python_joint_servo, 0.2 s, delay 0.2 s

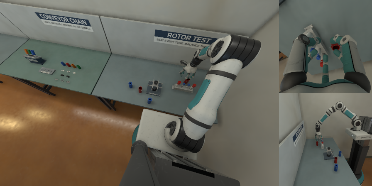R joints 10 45 91 0 44 69, 637 -105 972, 0 0 -100, 18 -98 0, 52, tips 0 -34 147, 32 -11 147, 20 27 147, -19 27 147, -33 -10 147. Torso joints 799. Base. Camera 2 201 1724, 41 10 -90, 24 -97 0
arm.servo_j([0.183, 0.782, 1.595, 0.006, 0.763, 1.199])
arm.gripper.move(0.052)
arm.move_thumb(0.000, -0.034, 0.147)
arm.move_index(0.032, -0.011, 0.147)
arm.move_middle(0.020, 0.027, 0.147)
arm.move_ring(-0.019, 0.027, 0.147)
arm.move_little(-0.033, -0.010, 0.147)
torso.move(0.799)
base.move(0.000, 0.000, 0.000)

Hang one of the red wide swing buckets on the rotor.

arm.servo_j([0.254, 0.938, 1.427, 0.004, 0.770, 1.010])
arm.gripper.move(0.051)
arm.move_little(-0.033, -0.010, 0.146)
